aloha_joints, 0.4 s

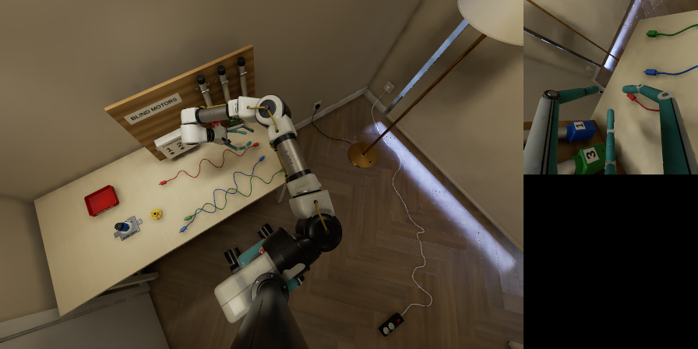R joints 105 19 -122 74 -101 114 146, 570 -286 127, -13 -81 -57, 8 57 -82, 53, tips 0 -33 200, 28 16 200, -29 16 200. Torso joints 314. Camera 81 -37 1013, 30 -20 -93, -56 -83 0
[1.826, 0.333, -2.124, 1.285, -1.755, 1.988, 2.550, 0.30, 0.000, -0.033, 0.200, 0.028, 0.016, 0.200, -0.029, 0.016, 0.200, 0.314]

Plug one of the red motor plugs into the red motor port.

[1.862, 0.356, -2.105, 1.334, -1.761, 2.006, 2.581, 0.31, 0.000, -0.033, 0.200, 0.029, 0.017, 0.200, -0.029, 0.016, 0.200, 0.271]
